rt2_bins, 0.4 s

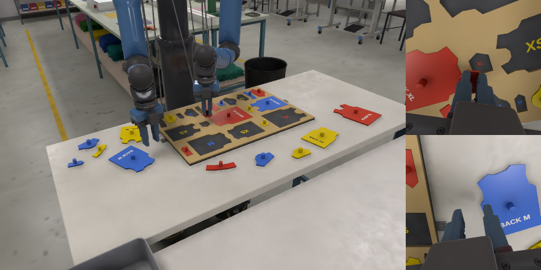R 491 -245 65, 0 0 -100, 38 -92 0, 30. L 368 -4 61, -1 0 -100, -32 -95 0, 11. Base. Camera 1391 -328 630, -81 24 -53, 31 95 -4

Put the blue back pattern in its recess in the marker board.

0 131 80 120 129 128 119 175 136 117 113 128 128 128 255 128 128 128
